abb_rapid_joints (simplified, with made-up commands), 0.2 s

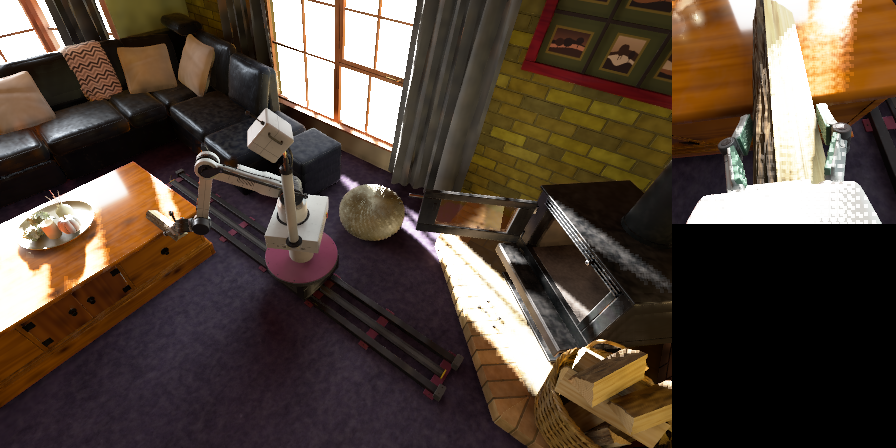R joints -17 62 162 -42 58 -121, 791 81 0, 67 -39 -63, -50 -87 0, 84. Torso joints 9. Base. Camera -406 1446 1602, 9 -70 -71, -99 -14 1
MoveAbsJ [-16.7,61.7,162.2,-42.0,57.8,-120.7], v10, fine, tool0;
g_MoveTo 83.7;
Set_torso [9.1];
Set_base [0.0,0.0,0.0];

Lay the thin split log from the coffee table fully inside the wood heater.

MoveAbsJ [-16.7,61.7,162.1,-42.0,57.8,-120.7], v10, fine, tool0;
g_MoveTo 73.8;
